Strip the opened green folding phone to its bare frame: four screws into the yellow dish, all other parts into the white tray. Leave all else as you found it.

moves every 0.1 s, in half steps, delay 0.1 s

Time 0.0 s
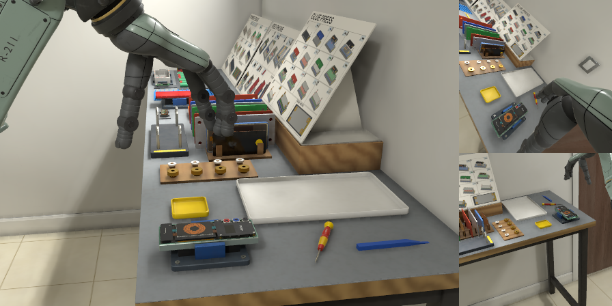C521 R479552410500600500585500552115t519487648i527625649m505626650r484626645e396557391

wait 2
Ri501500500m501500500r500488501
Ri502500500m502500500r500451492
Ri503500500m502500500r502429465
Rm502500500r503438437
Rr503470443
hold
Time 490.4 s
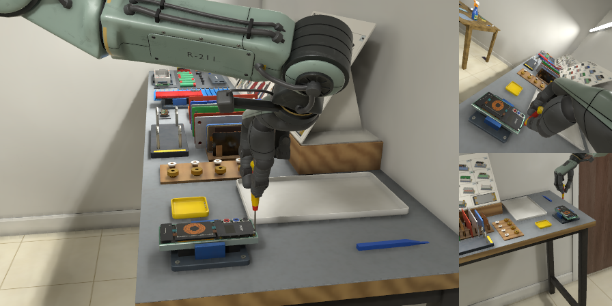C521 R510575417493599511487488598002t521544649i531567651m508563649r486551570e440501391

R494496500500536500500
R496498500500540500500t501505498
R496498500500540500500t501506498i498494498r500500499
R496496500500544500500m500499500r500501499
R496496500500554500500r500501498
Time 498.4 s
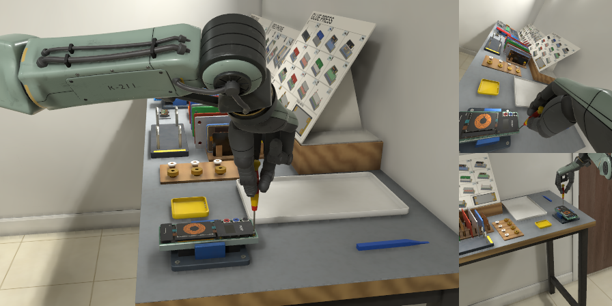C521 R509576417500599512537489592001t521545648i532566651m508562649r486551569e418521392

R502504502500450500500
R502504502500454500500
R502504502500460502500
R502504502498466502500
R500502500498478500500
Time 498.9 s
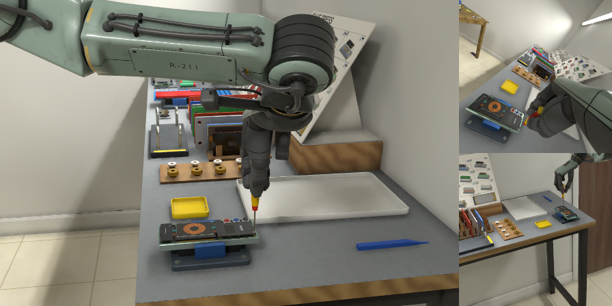C521 R510576417495599511493489599001t521545648i532566651m508562649r486551569e437505391

hold
R498498500500504500500
R498492500500514500500
R498490500500526500500t501505499i498494498m500501500
R496494500500536500500i498495498r500499501
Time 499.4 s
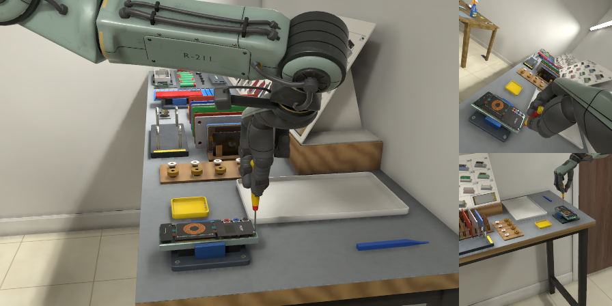C521 R510575417494599510489489599001t521544649i532566651m508563650r486551569e438503391

R496496500500542500500
R496496502500544500500t501506498i498494497
R496496502500546500500m500499500
R496498500500554500500t502506498r500501499
R496496500500562500500
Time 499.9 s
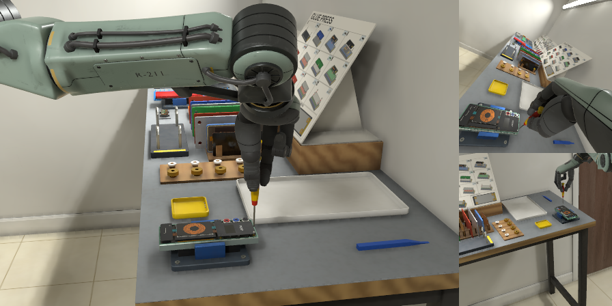C521 R509573417498599511528490596001t521545648i531567650m508563649r486550570e422519392

R494496502500564498500
R494498502500564498500
R496500502500562500500
R498500504500562500500
R498502504498562498500
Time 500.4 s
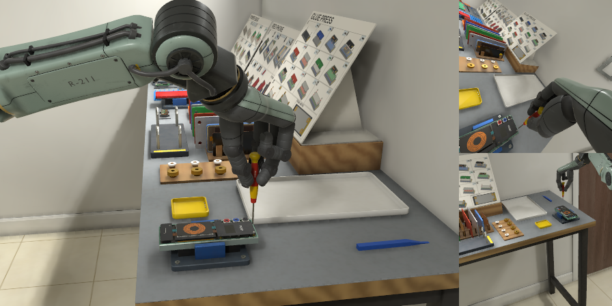C521 R508572417505599511577490563001t521545648i531567650m508562649r486551569e401531396

R496502504498558498500
R496500506498554498500
R498500506498554500500
R500502504498554500500
R502502504498554500500
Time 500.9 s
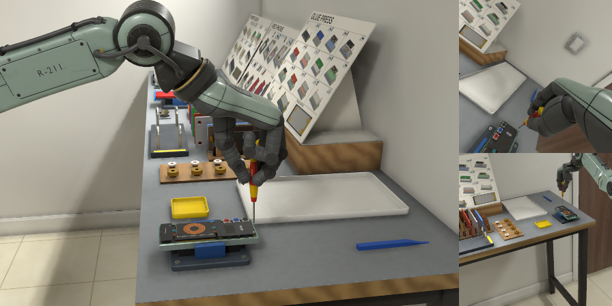C521 R508572418510599506599489513001t522545648i531567650m508562649r486551569e389535401

R500500506498554500500
R500500506498552500500
R500502504498554500500
R502500504498558500500
R502502506498562502500
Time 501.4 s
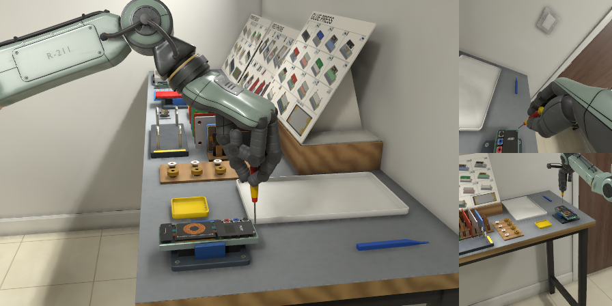C521 R508572419512599501592489462001t522545648i531567650m508562649r486551569e389535406

R504502506498564502500
R504500506498566502500
R504500504500570502500
R504500504500574502500
R504500504498572504500
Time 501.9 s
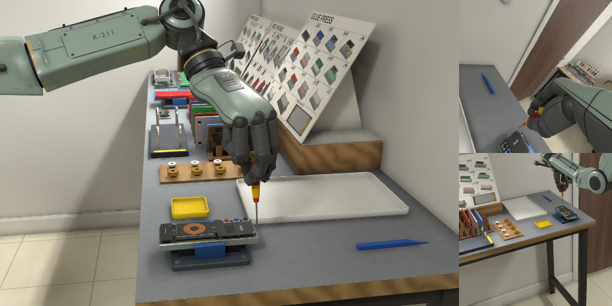C521 R508573420511599494552489415001t522545648i531567650m508562649r486551569e403529416

R504498504498564504500
R504498504500556502500
R504498502500552502500
R502498500500550504500
R502500500500540502500
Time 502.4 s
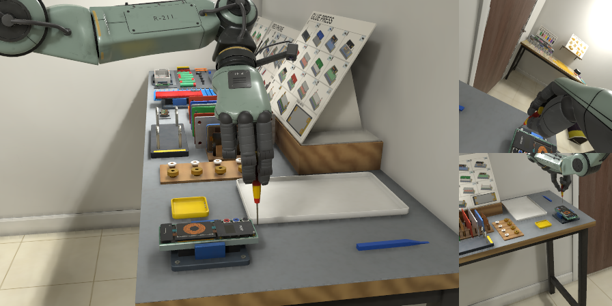C521 R509573420505599489496489401001t522545648i531567650m508562649r486551569e423514425

R502502500500528502500
R500502500500514502500
hold
Rt500504499i499495498m501501500
Rr500499501
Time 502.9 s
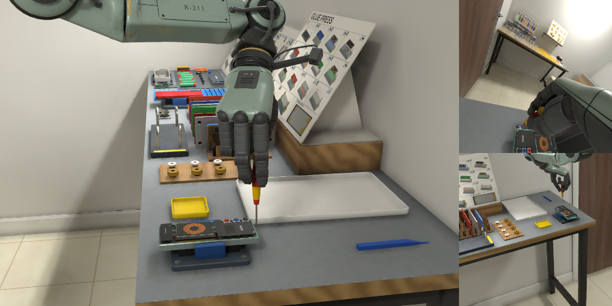C521 R509573420502599488473489404001t522545648i531567650m508562649r486551569e433504428

Rr500499502
hold
R500500500502500502500
R502504500504500506500
R504506500504500508500
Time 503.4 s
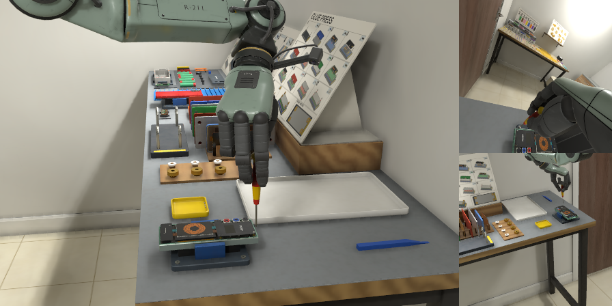C521 R509573420501599489474489404001t521545649i532567650m508563649r486550571e434503428

R502508500
R500510502
R498510502
R500506500
hold
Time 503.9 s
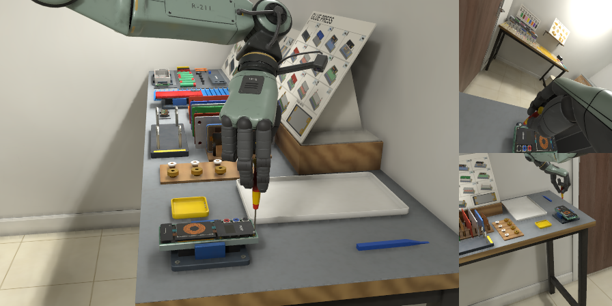C521 R509576420497599490474490404001t521545649i532567650m508563649r486550571e437500428

R500502500
hold
hold
R498502500500484500500t501505499i498494499
R498502500500470500500t501506498
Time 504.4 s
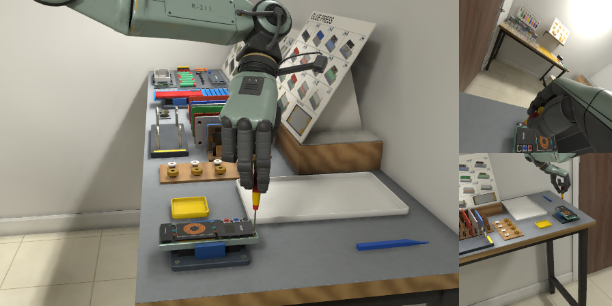C521 R510576420497599490474490404001t521545649i532567650m508563649r486550571e437499428

R494502500500464500500
R494504500500456500500m500499500r500500499
R496504500500450500500
R496504498500448500500t502506499r500501499
R494504498500446500500r500501499
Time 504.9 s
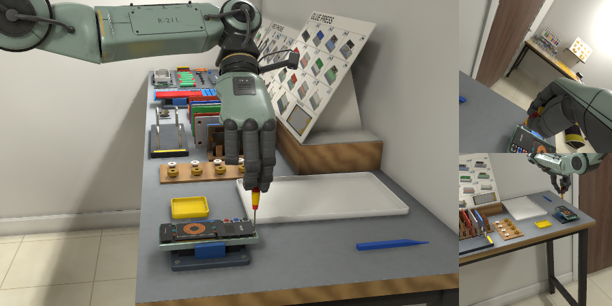C521 R509576420501600490511490401001t521545648i531567651m508563649r486550570e421516424

R494504498500438498500i498494497
R494504498500430498500
R494504496500426500500
R496504494500428500500
R496504494500432498500
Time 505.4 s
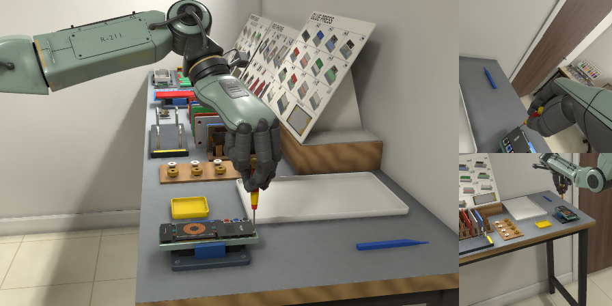C521 R508576420506600492565490425001t522545649i531567650m508562649r486551569e401530415

R496504494500436498500
R498502496502438500500
R500502496502442500500
R500504494500446498500
R498504494500446498500
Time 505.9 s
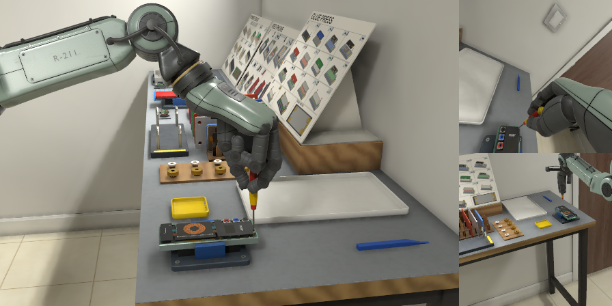C521 R507576419509600497596491475001t522545649i531567650m508562649r486551569e389535406

R498502496502446500500
R502504496502446500500
R504504494502446500500
R502502494502446500500
R502504494502446500500
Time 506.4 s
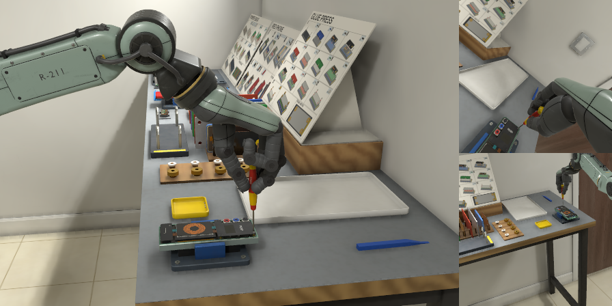C521 R507576418510600502596490526001t522545649i531567650m508562649r486551569e389535401

R502504496500442500500
R504502496500440500500
R504502496502438502500
R506504496502434502500
R506504496500432502500
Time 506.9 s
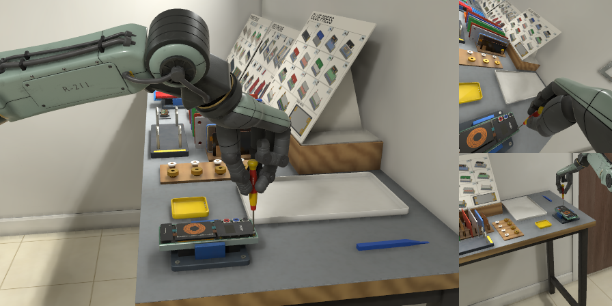C521 R508576418507599507568490573001t522545649i531567650m508562649r486551569e402530396

R506502496500430502500
R504504498500436502500
R504504498500446502500t500506498m500501500
R504502500500452502500
R504502500500454502500
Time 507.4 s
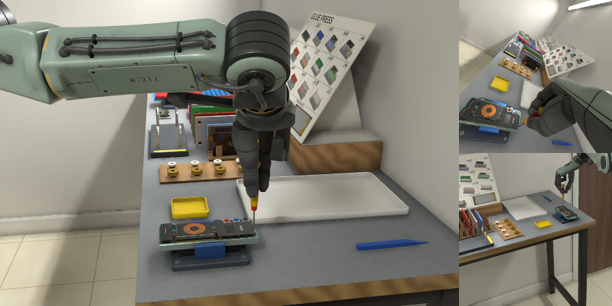C521 R509576417502600509515490598001t522545649i531567650m508562649r486551569e423517392

R504502500500456500500
R502502500500464500500
R502502500500472502500
R502502500500476502500
R502502502500478500500
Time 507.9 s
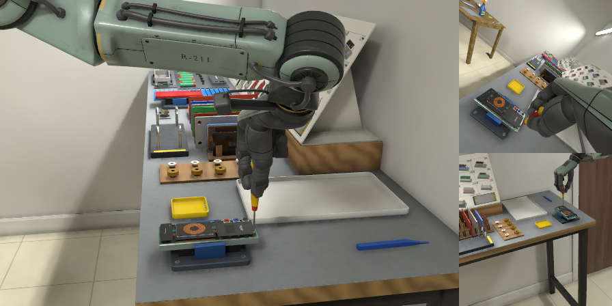C521 R510576417498599510478490597001t522545649i531567650m508563649r486551569e440501392

R500502502500482500500t500505498i499493498
R500502500
R502498500498502500500
R500492500500510500500
R498490500500518500500
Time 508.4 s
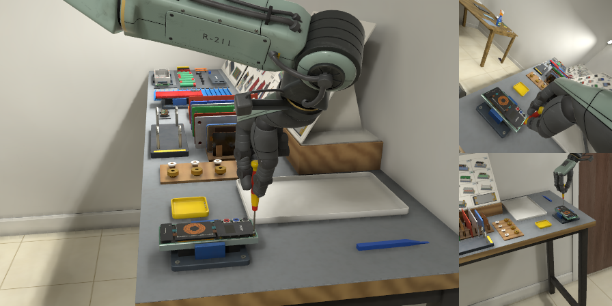C521 R510576417497600509467490594001t521545648i532567650m508563649r486551569e447492392

R498492498500528500500t501505499i498494498
R496496500500534500500t501506499
R496498500500536500500i498493498
R498498500500536500500t502506498
R498498500500538498500
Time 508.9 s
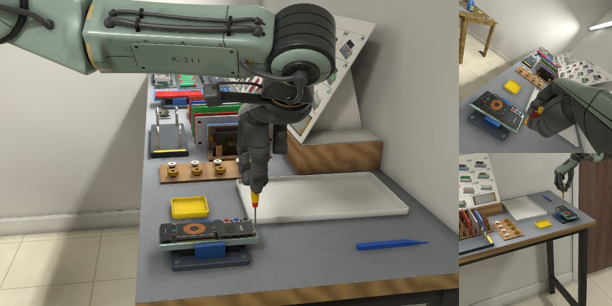C521 R509574417499600510492490599001t521545649i532567651m508563649r486551569e433509392

R496498500500548498500
R494496502502556500500
R494494502502558500500
R494496502500562498500
R496498504500568498500
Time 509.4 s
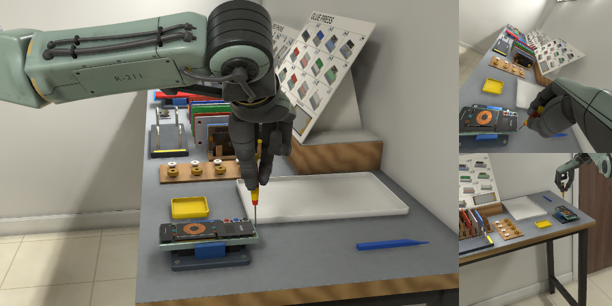C521 R509573417503599509538490592001t522545648i532567651m508563649r486551569e415523393

R496500504500570500500
R496500504500566500500
R496500504498562498500
R498500504498558498500
R498502504498558500500
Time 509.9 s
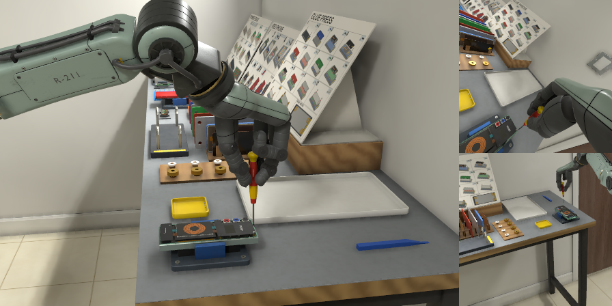C521 R508572418508600506585490551001t522545648i532567651m508563649r486551569e395533398

R500502506498556500500
R500500506498554500500
R500502506498554500500
R500500506498556500500
R500500506498556500500
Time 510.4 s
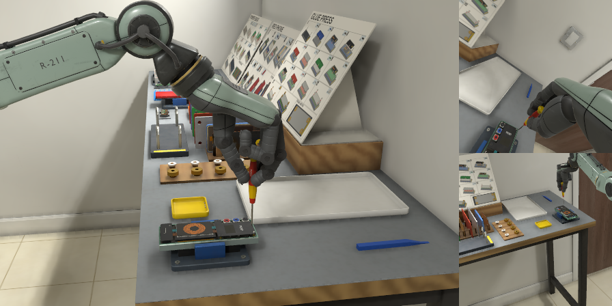C521 R507573419509600501600491500001t522545648i532567651m508563649r486551569e388535403

R502500504498556500500
R504500504498558500500
R504500504498560500500
R504500506498566500500
R504502506498570502500
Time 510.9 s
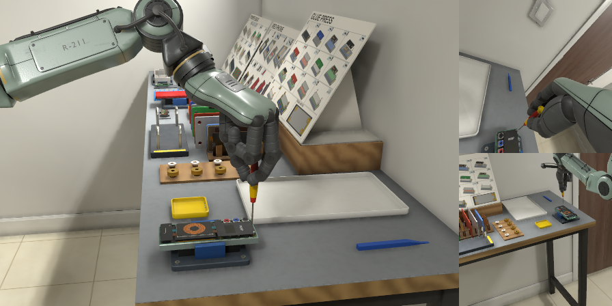C521 R508572419509599496585490448001t522545648i532567651m508563649r486551569e393533410

R504500506498570504500
R504500504498572502500
R506500504500572502500
R506498502500566504500
R504498502500558504500
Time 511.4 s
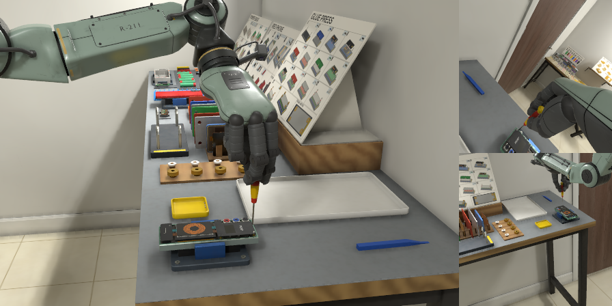C521 R509573420505600491533490406001t522545648i532567651m508563649r486551569e412523420

R502498502500552502500
R502498500500548502500
R504500500500544502500
R504500500500536502500
R502500500500522502500
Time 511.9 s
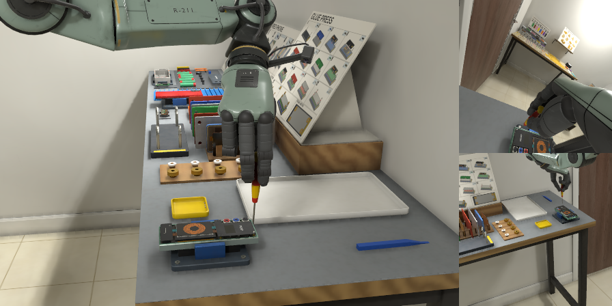C521 R509573421499600490484490402001t522545648i532567651m508563649r486551569e431507427

R500500500500510502500
R498500500t501505499i498494498
Rt500504499i498495498r500499501
hold
Rr500499502
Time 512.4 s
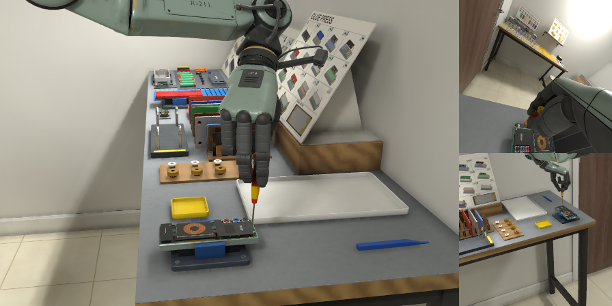C521 R509573420497599490474490404001t522545649i532567651m508563649r486551570e436500428

hold
R500502500500498498500
R498504500496498494500
R496506500494500492500
R498510500
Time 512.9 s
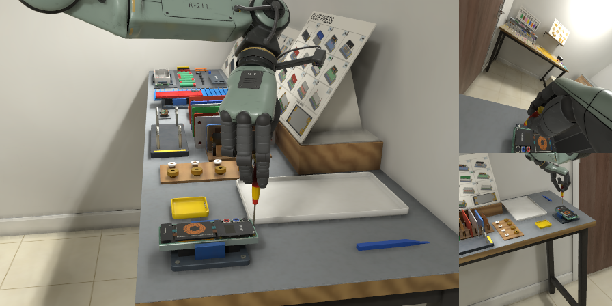C521 R509574420499599489474489404001t521545648i531567651m508563649r486550571e435502428

R500510500
R500508498
R500506498
hold
hold
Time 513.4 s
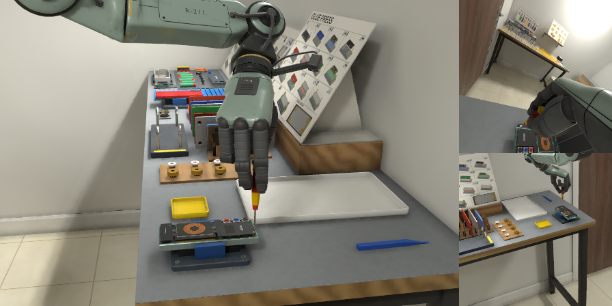C521 R509576420501599488474488404001t521545648i531567651m508563649r486550571e434502428

hold
hold
R500492500
R500486500
R500486500
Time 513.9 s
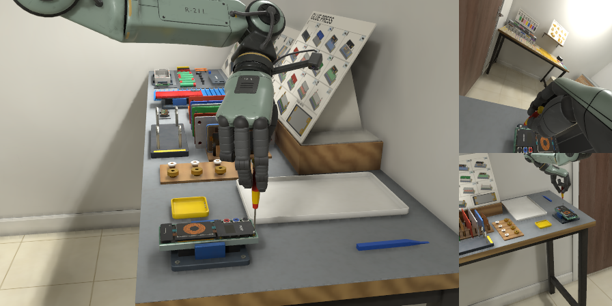C521 R509575420501599488474489404001t521545648i531567651m508563649r486550571e434503428

R500490500
hold
hold
hold
R500508500
R498514500
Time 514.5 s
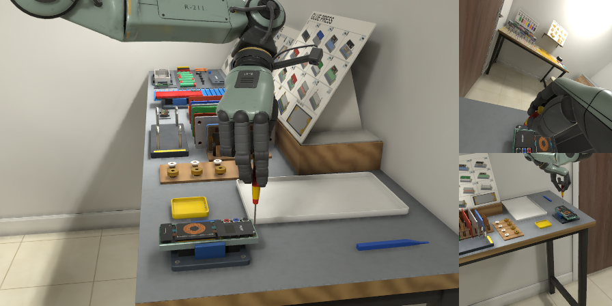C521 R509573420501599488474488404001t521545648i531567651m508563649r486550571e434503428

R498514500
R500510502
hold
R500504500
Rt501505499i499494498
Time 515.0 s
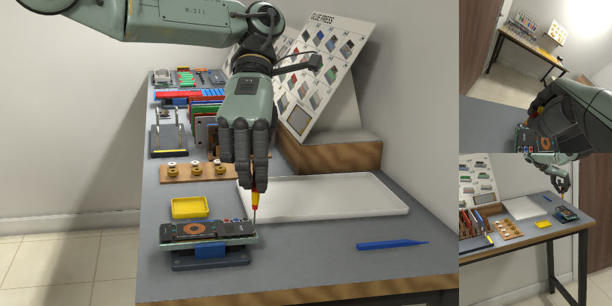C521 R509576420501599488474488404001t521545648i531567651m508563649r486550571e434502428

Rt501506499r500500499
Ri498493498r500501499
Rt501506498r500501498
R498504500500496500500
R498504500500482500500
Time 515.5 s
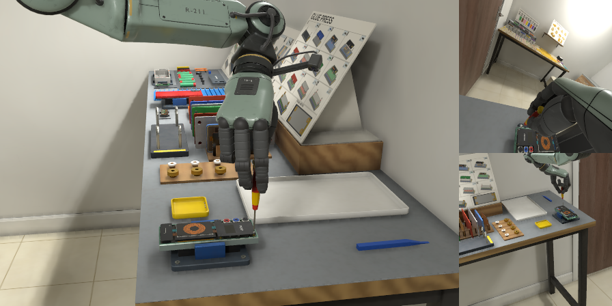C521 R509576420501599488474488404001t521545649i531567651m508563649r486551570e434502428

R498504500500468500500
R496504498500460500500
R494504498500452500500
R494504498500448500500
R494504498500446500500
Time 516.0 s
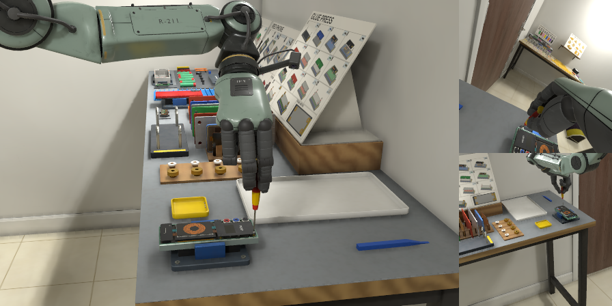C521 R509576420505599489504489401001t521545648i531567651m508563649r486551569e421516425

R494504498500440500500
R494504498500430500500
R494504496500424498500
R494504494500426498500
R496504494500430498500
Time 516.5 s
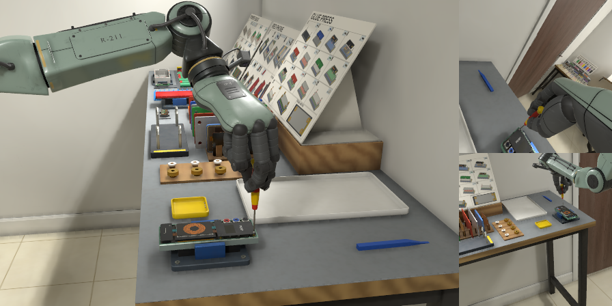C521 R508576420510599494560489421001t521545648i531567651m508563649r486551569e401530415

R498504496500432500500
R498504496500438500500
R498506496502444500500
R498504496502446500500
R498504494500446498500
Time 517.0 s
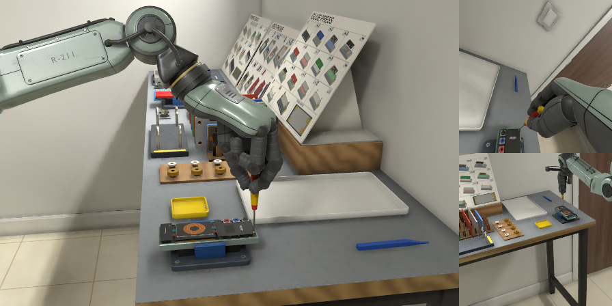C521 R508576419511599500595489469001t521545648i531567651m508563649r486551569e388535406

R498504494500448498500
R500504496502448500500
R500506496502446500500
R500504494500446500500
R502504494500444502500
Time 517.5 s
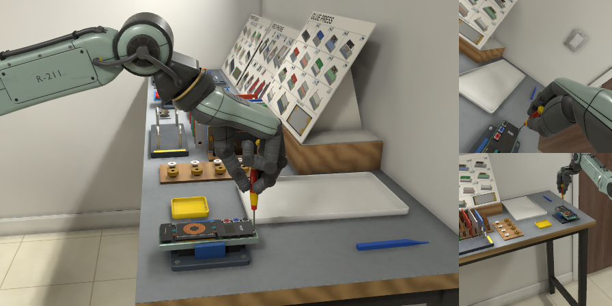C521 R508576418511599506597488519001t521545648i531567651m508563649r486551569e388535401

R504504496502442502500
R504504496502440500500
R502504496500438500500
R502504496500432502500
R504504498500428502500
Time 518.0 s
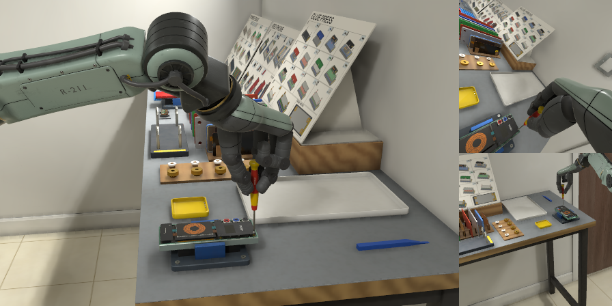C521 R508576418506599510573488567001t521545648i531567651m508563649r486551569e401531396

R506504498502432502500
R506504498502440502500
R504504498500446502500
R502504500500450500500
R502504502500452500500
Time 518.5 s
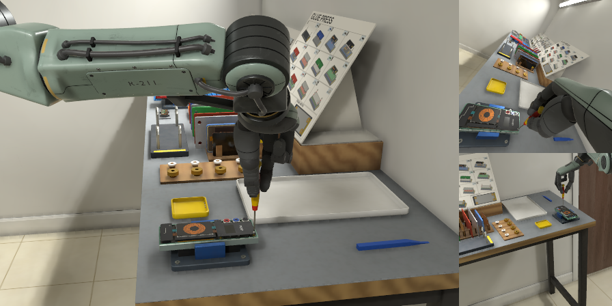C521 R509576417499599512522488597001t521545648i531567651m508563649r486551569e424517391

R502504502498458502500
R502504500498464502500
R500504500500470500500
R500504500500482500500
R500502502500496500500
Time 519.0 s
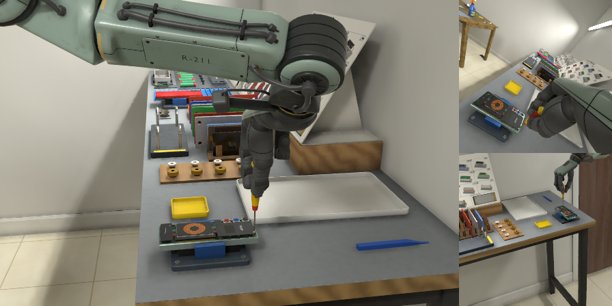C521 R510576417494599511485488598001t521545648i531567651m508563649r486551569e440501391

R500496502500508500500
R498490500500518500500
R496490500500530500500t501504499i499494498
R494496500500538500500r500500501
R494498500500542500500t501505499
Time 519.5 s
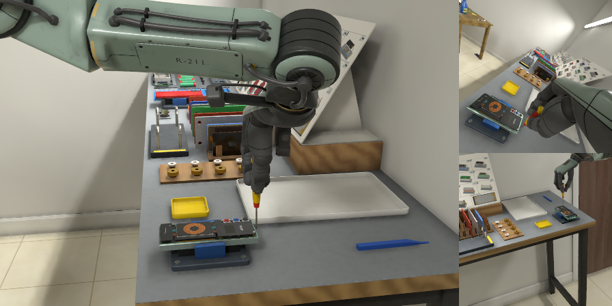C521 R510574417495599511496488599001t521545648i531567651m508563649r486551569e434507391

R496496500500542500500t501506498i498493497
R496496500500546500500
R496498500500556500500r500500499
R496496502500562500500
R494496502500564498500
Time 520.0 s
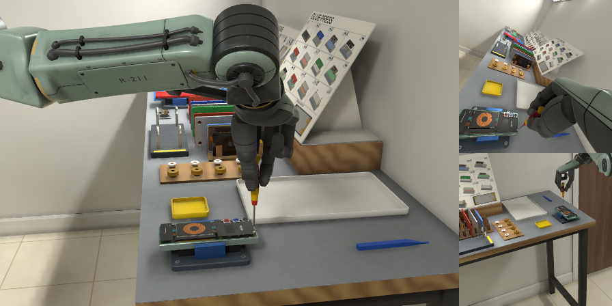C521 R509573417500599512540489591001t521545648i532567650m508563649r486551570e416523392

R494498504500564498500
R496500504500564498500
R498500504500562500500
R498502504498560500500
R498502504498558498500
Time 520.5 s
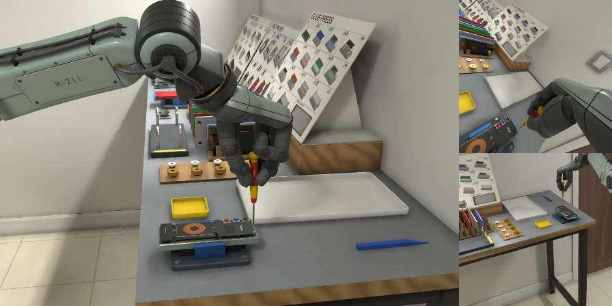C521 R508572418507599510585489551001t521545648i532567650m508563649r486551569e396533398

R498500504498556498500
R498500504498554500500
R498502506498552500500
R500502506498554500500
R500502504498554500500
